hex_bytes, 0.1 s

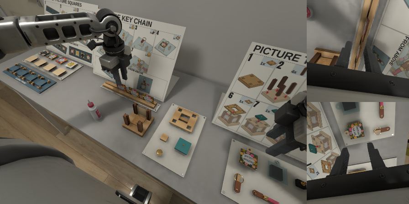R 294 321 139, -1 100 0, -49 0 -87, 40. L -127 363 422, 0 100 0, 49 0 87, 28. Base. Head 25 50. Camera 462, 0 77 64, 100 0 0

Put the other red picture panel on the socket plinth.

800800800800800800A2983B815845800800800BF9800800800800800
